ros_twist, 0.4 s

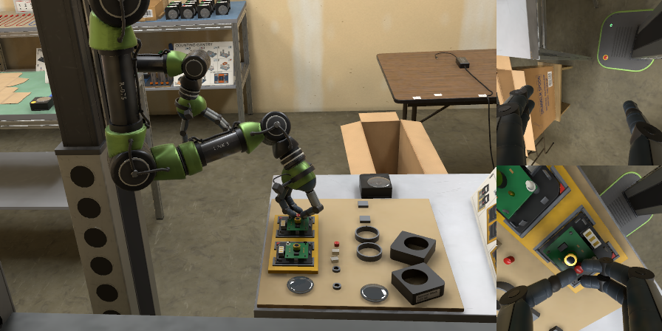R 426 -128 973, 0 1 -100, -83 56 1, 5, tips 0 -12 129, 12 11 131, -12 8 131. L 136 220 1031, 34 0 -94, -94 0 -34, 126, tips 0 75 145, 12 -74 147, -12 -74 147. Base. Camera 489 -1397 1762, -13 88 -45, 99 11 -6

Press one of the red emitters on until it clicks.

right_twist: {linear: {x: 0.000, y: 0.000, z: -0.006}, angular: {x: 0.00, y: 0.00, z: 0.00}}
right_gripper: {position: 0.003}
right_thumb: {thumb_x: 0.000, thumb_y: 0.000, thumb_z: 0.000}
right_index: {index_x: 0.000, index_y: 0.000, index_z: 0.000}
right_middle: {middle_x: 0.000, middle_y: 0.000, middle_z: 0.000}
left_twist: {linear: {x: 0.000, y: 0.000, z: 0.000}, angular: {x: 0.00, y: 0.00, z: 0.00}}
left_gripper: {position: 0.126}
left_thumb: {thumb_x: 0.000, thumb_y: 0.000, thumb_z: 0.000}
left_index: {index_x: 0.000, index_y: 0.000, index_z: 0.000}
left_middle: {middle_x: 0.000, middle_y: 0.000, middle_z: 0.000}
cmd_vel: {linear: {x: 0.000, y: 0.000}, angular: {z: 0.000}}
